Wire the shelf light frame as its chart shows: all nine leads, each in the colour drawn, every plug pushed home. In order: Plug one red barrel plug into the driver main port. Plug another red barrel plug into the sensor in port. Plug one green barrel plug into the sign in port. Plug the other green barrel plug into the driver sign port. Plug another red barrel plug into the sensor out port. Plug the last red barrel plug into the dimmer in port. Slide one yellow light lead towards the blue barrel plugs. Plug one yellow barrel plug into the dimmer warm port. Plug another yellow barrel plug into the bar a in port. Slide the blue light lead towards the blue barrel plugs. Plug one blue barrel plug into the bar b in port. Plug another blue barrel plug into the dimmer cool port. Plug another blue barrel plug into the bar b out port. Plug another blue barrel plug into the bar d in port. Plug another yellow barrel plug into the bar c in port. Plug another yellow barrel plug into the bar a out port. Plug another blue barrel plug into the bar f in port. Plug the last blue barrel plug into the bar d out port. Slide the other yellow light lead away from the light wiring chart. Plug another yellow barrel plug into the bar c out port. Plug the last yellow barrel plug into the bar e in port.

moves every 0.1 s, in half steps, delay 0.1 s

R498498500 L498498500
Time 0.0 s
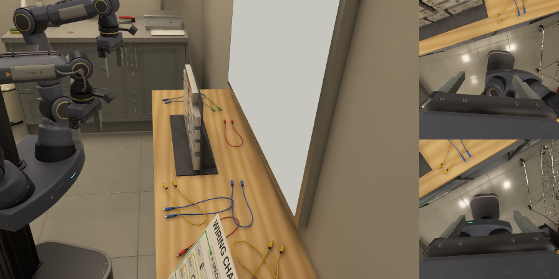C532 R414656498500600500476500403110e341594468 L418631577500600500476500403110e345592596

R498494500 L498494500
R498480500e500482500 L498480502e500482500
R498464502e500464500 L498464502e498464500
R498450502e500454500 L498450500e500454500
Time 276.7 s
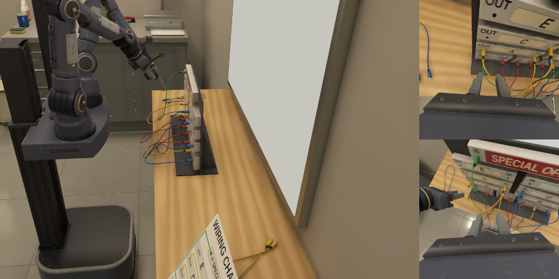C532 R445664648545584532552504415030e383574573 L455699696557582489507482402030e379585709

R498498500
hold
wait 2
L500498498
hold
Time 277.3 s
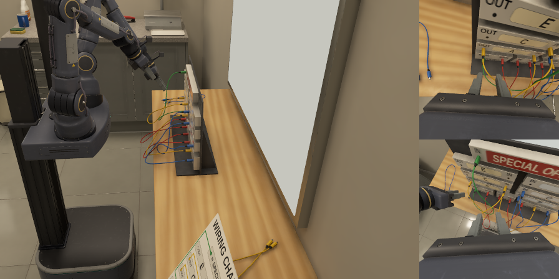C532 R444663649545584532553504415030e383574573 L455699696557582489507482402030e380585709

hold
hold
B500502500
B500507500
L498500500 B500515500
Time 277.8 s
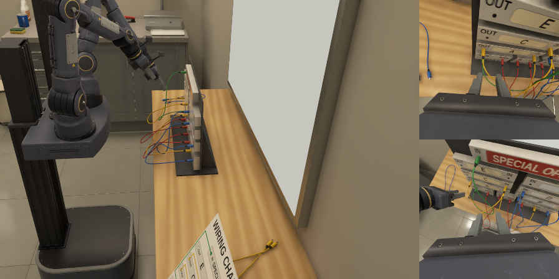C532 R444663649545584532553504415030e383574573 L455699696557582489507482402030e380585709

B500523500
B501530500
B501537500
B501543500
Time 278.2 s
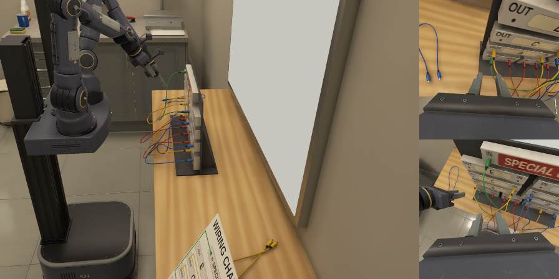C532 R443663660545584532553504415030e382574582 L454699707557582489507482402030e379585718

B501550499
B501555499
B501561500
B501564500
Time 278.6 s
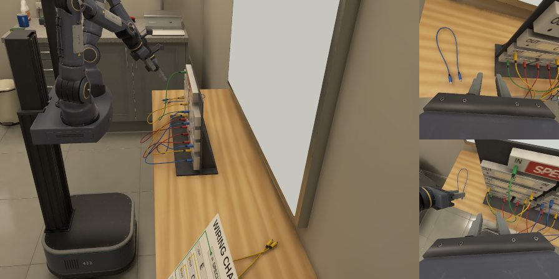C532 R441663678545584532553504415030e379574603 L452699725557582489507482402030e377585738

B501567499
B501569499
B502573500
B502574500
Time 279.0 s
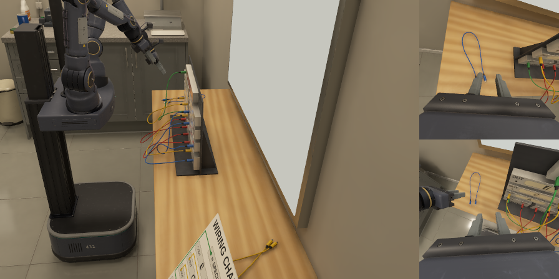C532 R438663710545584532553504415030e376574631 L449699757557582489507482402030e374585767

B501572500
B501571499
B501570499
B501568500
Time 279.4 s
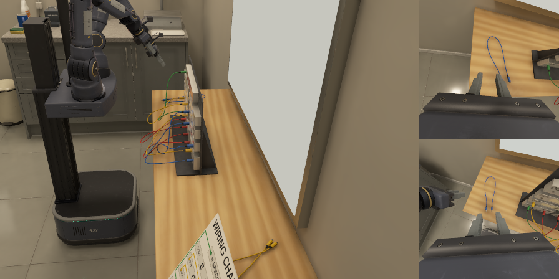C532 R435663741545584532552504415030e373574662 L446699789557582489507482402030e371585798

B501565500
B502561500
B502554500
B501549500
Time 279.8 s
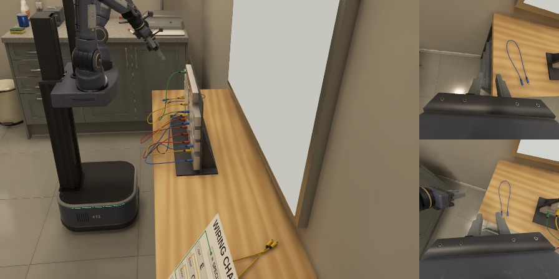C532 R432663769545584532552504415030e370574690 L443699816557581489507482402030e369585826

B500544499
B500538499
B501530500
B501524500
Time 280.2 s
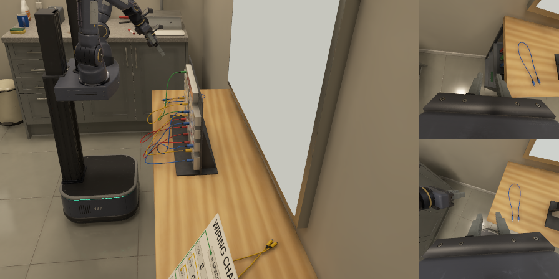C532 R430663786545584532552504415030e368574709 L441699833557581489506482402030e367585844

B500515500
B500508500
hold
hold
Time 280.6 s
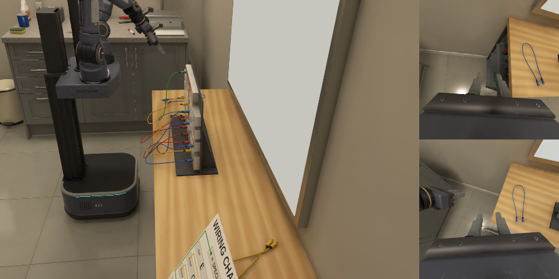C532 R430663792545584532552504415030e368574716 L441699839557582489506482402030e366585852

hold
hold
hold
hold
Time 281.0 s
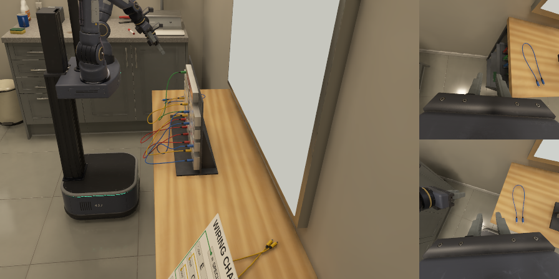C532 R430663792545584532552504415030e368574716 L441699839557582489506482402030e366585852

R496502502500490500500 L507520493496510496500
R493506505500480498500 L516542486493522491500
R493510511498466498500 L523560474493538489500
R488514515498456498500 L526558461493552489500
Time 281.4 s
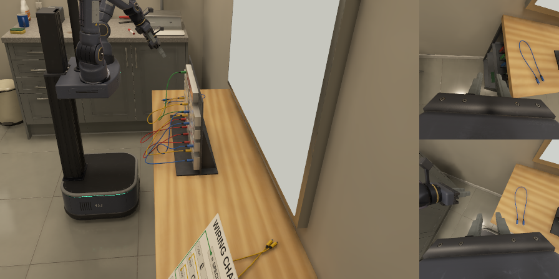C532 R429664793542583536561503421030e369574715 L444705837558579480495479402030e371589856

R486516517498450498500 L522548448495558491500e558560540
R486516517498448498500 L516536445499558494500e564538503
R486516517498446498500 L511526437502562496500
R486518517500444498500 L507522434504564498500
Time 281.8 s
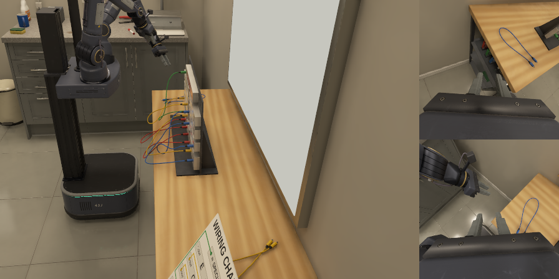C532 R427668797528584547585501448030e378576712 L448715827548575455454478414030e384601864

R486516515500444498500 L505516432504564496500
R489516511498444498500 L505512432504564496500
R492514503498444496500 L505510430506564497500
R494514495500442496500 L503510430507566495500
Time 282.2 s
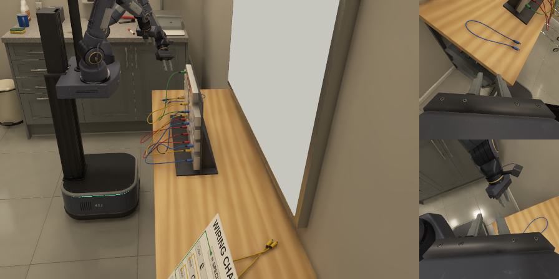C532 R425672800508584554599499487030e391580708 L450719812524576439419481445030e398605856

R497510486500442498500 L503510430505564494500e554522441
R501508476498442498500 L503510430505564494500
R506508466498444496500 L505508430505564492500
R509506457498444496500 L505508432503564492500
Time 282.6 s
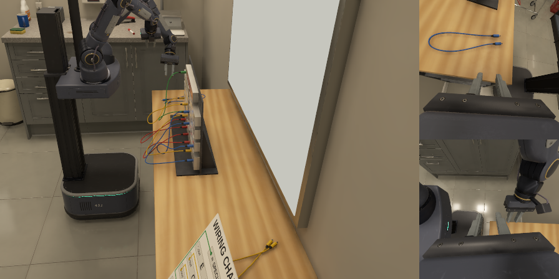C532 R425674796487584552596497529030e404587703 L452721797497578437402486488030e410609844

R514504443496444496500 L503510432503564492500
R519502432496442496500 L503510430501564492500
R525498420496444496500 L503510430499564492500
R528496410496444496500 L505510434499562492500e536542425
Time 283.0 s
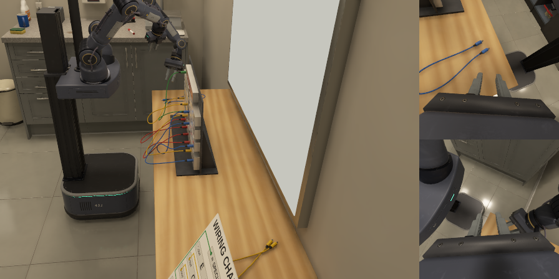C532 R429675784469586541575495566030e411594697 L453724783472580446407492535030e419617832

R528494402497444494500 L505510434499562492500
R531494397495444493500 L503510432499564492500
R530494403497448494500 L503510436497562494500
R530494411497452494500 L504508440497558494500
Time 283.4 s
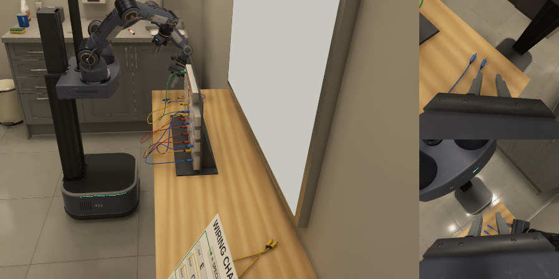C532 R436674763460588524543495590030e413597690 L455726769455581463433497574030e426626816

R521496432497464494500 L503506454496544496500
R513498455498476496500 L501504468498530498500
R504498478498486498500 L499502486498516498500
hold
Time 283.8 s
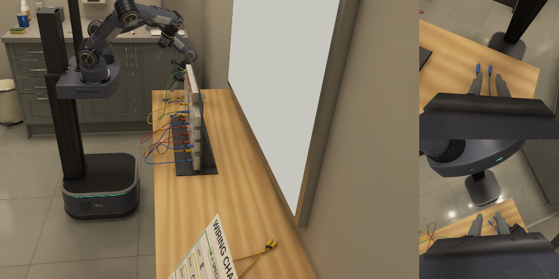C532 R441673749458590514520494598030e414599687 L456728760448582476458499591030e428635804

L498498502
hold
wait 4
R498498504
L498500502
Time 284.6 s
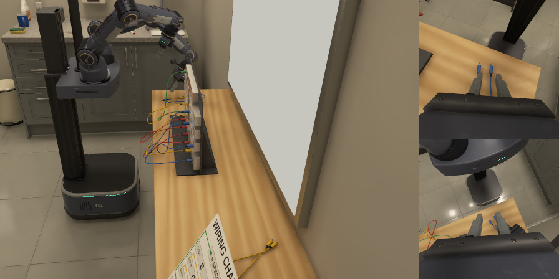C532 R441673749458590513519495598030e414599687 L456728759448582476459500591030e428635803

hold
hold
L498498502
L494504501
L486518501
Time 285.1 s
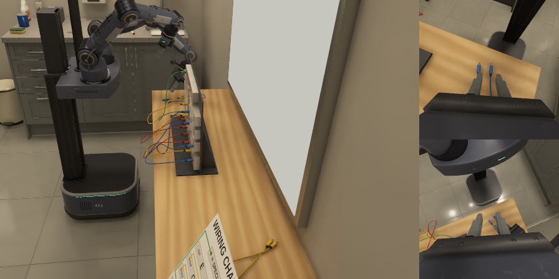C532 R441673750458590513519495598030e414599687 L456728760448582476459500591030e428635803

L476532497
L470542497
L470542497
L476536497
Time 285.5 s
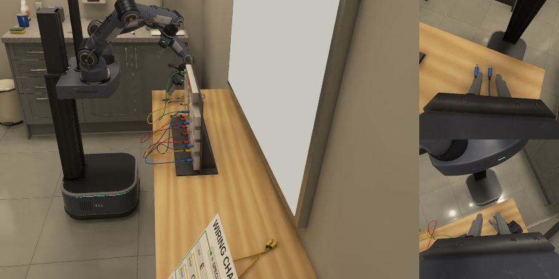C532 R441673750458590513519495598030e414599687 L452734759448582476459500591030e429637803

L484526498
L490524499
L492518499500500500470
hold
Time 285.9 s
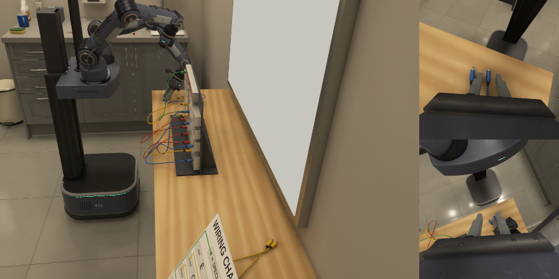C532 R441673750458590513519495598030e414599687 L448741758448582476459500591030e429640803

hold
hold
hold
hold
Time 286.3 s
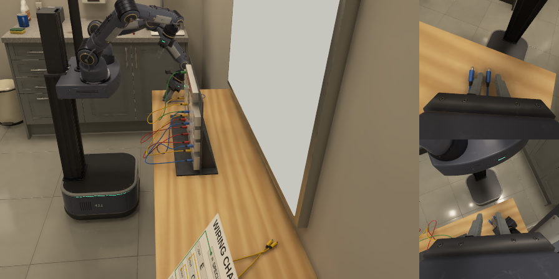C532 R441673750458590513519495598030e414599687 L448742758448582476459500591020e430641803

hold
hold
L498492502
L499476506
L501460512e494470503
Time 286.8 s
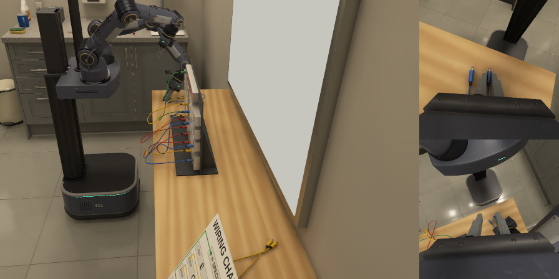C532 R441673750458590513519495598030e414599687 L448742758448582476459500591010e429640803

L502446516
R500508502500498500500 L504444523500502498500
R506526503500492502500 L505446529498502498500
R514548503500484502500 L508452539496502498500
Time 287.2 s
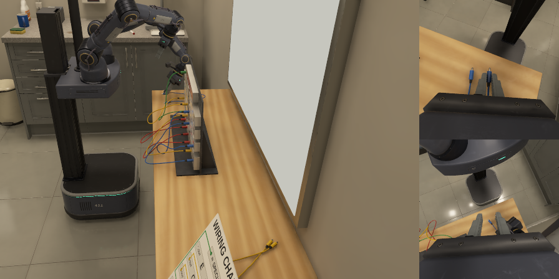C532 R441674750458590513518495598030e414599687 L449732761448582476459501591010e428632805

R522576504498474504500 L512454558493504493500
R526596505498468504500 L516458574489506491500
R530608505497464506500 L522460593485508488500
R532610505496464504500 L522466599485508488500
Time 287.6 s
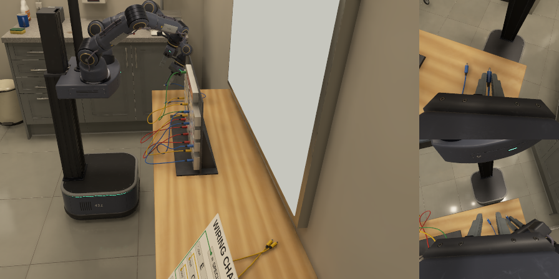C532 R446689750454588504501496600030e425610692 L452722773452583473462507592010e425623815

R532612505496464504500 L520468597485508488500e481480566
R530610505496464504500 L517472582487506489500
R530602503496466502500 L512480556491504493500
R526586503498470502500 L507488533494502495500
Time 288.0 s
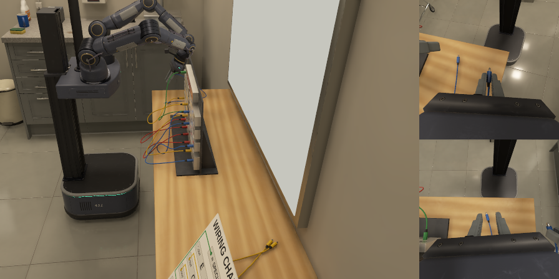C532 R453713751451586489475498597030e438628703 L456715793458584467468520592010e421618830

R518562502498478500500 L503494514
R510536501498488500500
R504514500
hold
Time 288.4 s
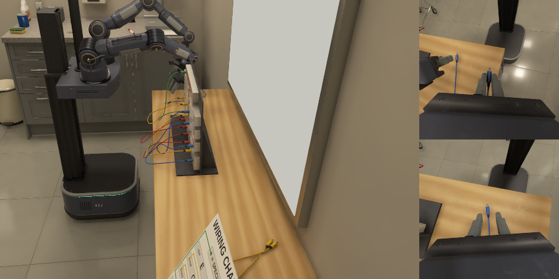C532 R457727752452585479459500591030e442639711 L457714797459584465469523592010e419618833

R498498500500500498500
hold
L498498500
hold
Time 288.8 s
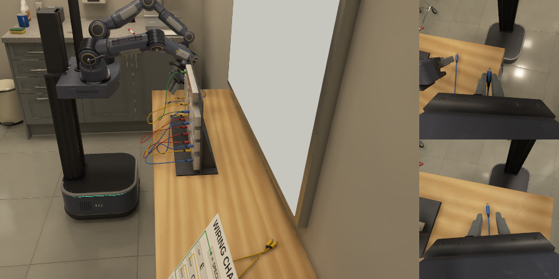C532 R457728752453585479459500591030e442640711 L457714797459584465469523592010e420618833

hold
hold
R498498498
L498498498
R498498498
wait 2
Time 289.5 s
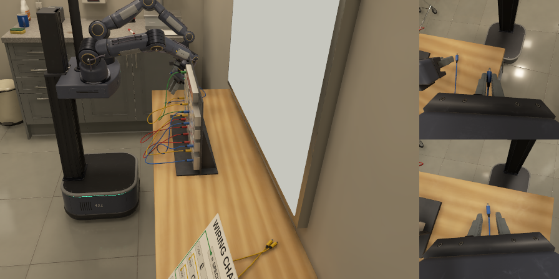C532 R457728752453585479459500591030e442639711 L457714797459584465469523592010e420618833

R492514495
R485530490
R481542488
R479544488
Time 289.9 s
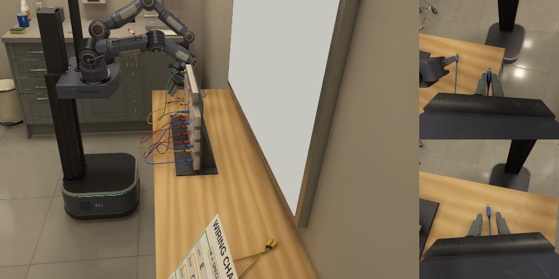C532 R456732750452585479459500591030e442641710 L457714797459584465469523592010e420618833

R483540488
R487530493
R492522495
R492520497
